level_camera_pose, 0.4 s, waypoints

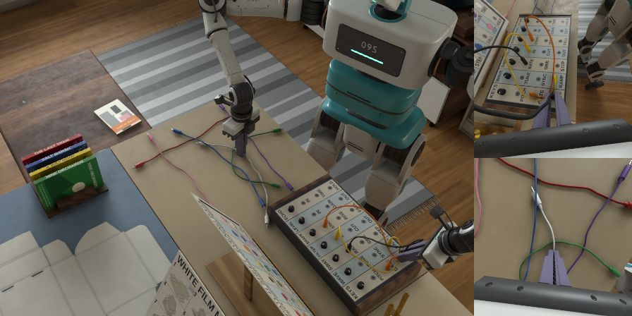R 15 1313 1201, 0 100 0, 67 0 74, 2. L 455 1247 761, -38 87 33, 67 1 75, 11. Base. Camera 1325, 0 75 67, 100 0 0
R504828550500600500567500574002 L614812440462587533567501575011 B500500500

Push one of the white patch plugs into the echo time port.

R504825550500600500567500575000 L614812440462586533567500575000
